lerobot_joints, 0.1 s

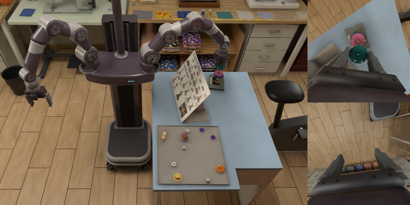R joints 43 13 27 102 0 38 -43, 322 -431 249, 0 0 -100, 0 100 0, 94. L joints 103 40 17 78 -11 36 -134, -76 677 200, -15 13 -98, 65 76 0, 55. Torso joints 805. Base. Camera 1305 183 1374, -66 2 -75, 1 100 1
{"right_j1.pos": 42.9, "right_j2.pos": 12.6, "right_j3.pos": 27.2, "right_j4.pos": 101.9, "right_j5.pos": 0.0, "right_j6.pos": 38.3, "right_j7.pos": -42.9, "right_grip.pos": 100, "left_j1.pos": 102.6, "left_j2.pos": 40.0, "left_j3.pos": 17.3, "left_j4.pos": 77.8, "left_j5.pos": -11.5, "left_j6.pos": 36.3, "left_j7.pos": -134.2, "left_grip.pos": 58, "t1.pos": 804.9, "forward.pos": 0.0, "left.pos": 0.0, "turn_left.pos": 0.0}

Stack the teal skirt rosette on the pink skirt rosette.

{"right_j1.pos": 42.9, "right_j2.pos": 12.6, "right_j3.pos": 27.2, "right_j4.pos": 101.9, "right_j5.pos": 0.0, "right_j6.pos": 38.3, "right_j7.pos": -42.9, "right_grip.pos": 100, "left_j1.pos": 102.9, "left_j2.pos": 40.4, "left_j3.pos": 17.1, "left_j4.pos": 77.3, "left_j5.pos": -11.4, "left_j6.pos": 36.5, "left_j7.pos": -134.6, "left_grip.pos": 50, "t1.pos": 804.9, "forward.pos": 0.2, "left.pos": 0.1, "turn_left.pos": 0.0}
